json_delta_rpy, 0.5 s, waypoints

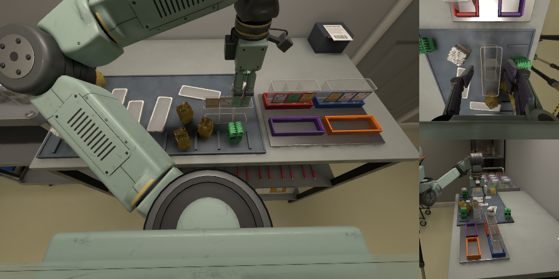R 552 -86 122, 1 0 -100, -100 0 -1, 63. Base. Head -1 60. Camera 223 -1 434, 50 -1 -87, -2 -100 0

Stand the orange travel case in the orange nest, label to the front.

{"arm": {"position": {"x": -5.0, "y": 26.4, "z": -4.5}, "rotation": {"roll": 0.3, "pitch": 0.4, "yaw": -0.1}}}
